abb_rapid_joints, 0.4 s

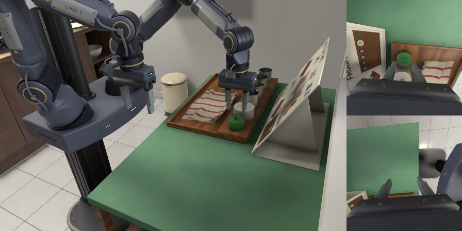R joints -32 20 -11 108 -17 62 -65, 396 -117 206, 0 0 -100, -100 -9 0, 70. L joints 0 51 15 72 -34 67 -59, 580 148 112, 0 0 -100, -100 -8 0, 42. Torso joints 508. Base. Camera 889 -600 571, -53 68 -51, 82 56 -10
T_ROB_R: MoveAbsJ [-31.7,19.6,-11.0,107.6,-17.3,61.8,-64.5], vmax, fine, tool0;
T_ROB_R: g_MoveTo 69.7;
T_ROB_L: MoveAbsJ [-0.1,50.6,14.8,71.9,-34.3,66.6,-59.1], vmax, fine, tool0;
T_ROB_L: g_MoveTo 42.4;
Set_torso [507.8];
Set_base [0.0,0.0,0.0];

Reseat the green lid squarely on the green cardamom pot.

T_ROB_R: MoveAbsJ [-31.7,19.6,-11.0,107.6,-17.3,61.7,-64.6], vmax, fine, tool0;
T_ROB_L: MoveAbsJ [0.5,38.2,16.3,81.9,-31.8,69.3,-58.8], vmax, fine, tool0;
Set_base [0.2,-0.1,0.0];
